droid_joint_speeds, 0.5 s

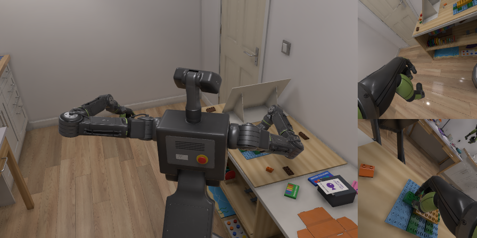R joints 45 43 -39 76 93 -104 -98, 438 -278 58, 0 1 -100, -52 85 1, 6, tips 15 34 124, 15 65 127, 6 44 74, -10 40 66, -21 39 60. L joints 62 125 -67 129 116 -45 -24, 279 424 231, 1 0 -100, -92 39 -1, 18, tips 17 -24 106, 17 -70 108, 7 -44 74, -10 -40 66, -21 -39 59. Torso joints 390. Base. Camera -1010 -209 1118, 82 22 -52, 23 -97 -5

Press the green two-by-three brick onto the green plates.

[-0.01, 0.01, 0.00, 0.01, 0.00, 0.01, 0.00, 0.99, 0.001, 0.011, -0.004, 0.002, -0.015, -0.006, 0.000, 0.000, -0.011, 0.000, 0.000, -0.009, 0.002, 0.002, -0.009, 0.00, 0.00, 0.00, 0.00, 0.00, 0.00, 0.00, 0.81, 0.000, 0.000, 0.000, 0.000, 0.000, 0.000, 0.000, 0.000, 0.000, 0.000, 0.000, 0.000, 0.000, 0.000, 0.000, 0.000, 0.000, 0.000, 0.000]
